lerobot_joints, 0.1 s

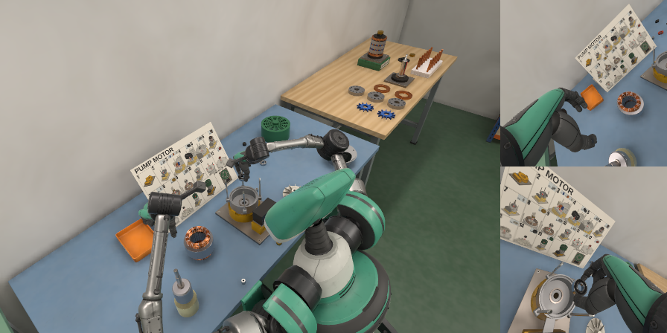R joints 129 46 -80 114 -104 104 -100, 528 -139 219, 0 -1 -100, 95 -30 0, 17, tips 15 25 124, 16 68 125, 6 45 63, -10 43 56, -22 42 51. L joints 154 66 -88 109 102 -95 36, 472 242 330, 0 -1 -100, -98 17 0, 55, tips 15 -12 125, 24 -81 125, 7 -82 126, -10 -40 66, -21 -39 59. Torso joints 110. Base. Camera -96 499 1056, 50 -55 -66, -75 -66 -3
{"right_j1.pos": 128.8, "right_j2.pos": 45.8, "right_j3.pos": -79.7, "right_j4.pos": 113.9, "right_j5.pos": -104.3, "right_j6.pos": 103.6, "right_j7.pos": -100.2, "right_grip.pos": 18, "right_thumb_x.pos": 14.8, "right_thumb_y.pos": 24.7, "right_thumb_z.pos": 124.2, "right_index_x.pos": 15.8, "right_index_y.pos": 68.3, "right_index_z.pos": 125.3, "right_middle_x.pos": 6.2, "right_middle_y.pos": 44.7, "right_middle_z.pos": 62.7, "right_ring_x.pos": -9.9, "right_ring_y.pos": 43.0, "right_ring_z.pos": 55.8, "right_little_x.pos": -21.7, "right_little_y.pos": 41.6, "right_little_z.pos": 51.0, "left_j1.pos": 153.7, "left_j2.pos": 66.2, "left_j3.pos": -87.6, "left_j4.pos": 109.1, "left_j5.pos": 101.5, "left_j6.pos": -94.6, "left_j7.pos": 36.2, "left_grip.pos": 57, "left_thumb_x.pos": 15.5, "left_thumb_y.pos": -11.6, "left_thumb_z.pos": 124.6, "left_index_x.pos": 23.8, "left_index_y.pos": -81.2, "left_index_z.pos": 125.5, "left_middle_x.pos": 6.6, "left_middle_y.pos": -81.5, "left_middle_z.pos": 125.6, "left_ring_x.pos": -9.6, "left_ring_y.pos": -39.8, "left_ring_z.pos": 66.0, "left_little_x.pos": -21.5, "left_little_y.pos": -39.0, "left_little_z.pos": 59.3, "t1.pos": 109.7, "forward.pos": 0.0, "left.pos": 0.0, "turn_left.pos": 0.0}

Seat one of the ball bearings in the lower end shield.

{"right_j1.pos": 124.3, "right_j2.pos": 48.7, "right_j3.pos": -83.5, "right_j4.pos": 119.7, "right_j5.pos": -109.1, "right_j6.pos": 98.8, "right_j7.pos": -96.1, "right_grip.pos": 2, "right_thumb_x.pos": 16.2, "right_thumb_y.pos": 42.5, "right_thumb_z.pos": 119.3, "right_index_x.pos": 17.0, "right_index_y.pos": 51.7, "right_index_z.pos": 121.2, "right_middle_x.pos": 6.2, "right_middle_y.pos": 44.7, "right_middle_z.pos": 62.6, "right_ring_x.pos": -10.0, "right_ring_y.pos": 43.3, "right_ring_z.pos": 55.6, "right_little_x.pos": -21.0, "right_little_y.pos": 41.0, "right_little_z.pos": 51.1, "left_j1.pos": 153.8, "left_j2.pos": 66.3, "left_j3.pos": -87.4, "left_j4.pos": 109.2, "left_j5.pos": 101.5, "left_j6.pos": -94.6, "left_j7.pos": 36.3, "left_grip.pos": 57, "left_thumb_x.pos": 15.6, "left_thumb_y.pos": -11.5, "left_thumb_z.pos": 124.6, "left_index_x.pos": 23.9, "left_index_y.pos": -81.6, "left_index_z.pos": 125.5, "left_middle_x.pos": 6.6, "left_middle_y.pos": -82.0, "left_middle_z.pos": 125.6, "left_ring_x.pos": -9.6, "left_ring_y.pos": -39.8, "left_ring_z.pos": 66.1, "left_little_x.pos": -20.9, "left_little_y.pos": -38.8, "left_little_z.pos": 58.4, "t1.pos": 110.2, "forward.pos": 0.1, "left.pos": -0.1, "turn_left.pos": 0.0}
